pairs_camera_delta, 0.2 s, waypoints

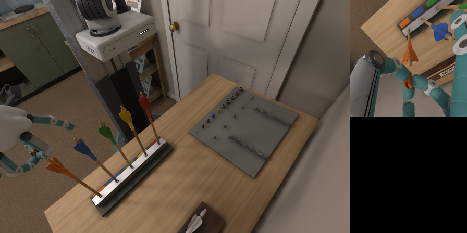R -318 92 418, 12 64 76, 70 49 -52, 8, tips 0 -11 132, 89 -29 145, 7 9 133, -8 10 132, -89 -29 145. Base. Camera 718, -11 -64 -76

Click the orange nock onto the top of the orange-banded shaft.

position x=+0 y=+0 z=+4 grip=-8 thumb thumb_x=+0 thumb_y=+5 thumb_z=-3 index index_x=+1 index_y=+0 index_z=+0 middle middle_x=-3 middle_y=-4 middle_z=-4 ring ring_x=+3 ring_y=-4 ring_z=-3 little little_x=+0 little_y=+0 little_z=+0 | base forward=+0 left=-1 turn_left=+0.0
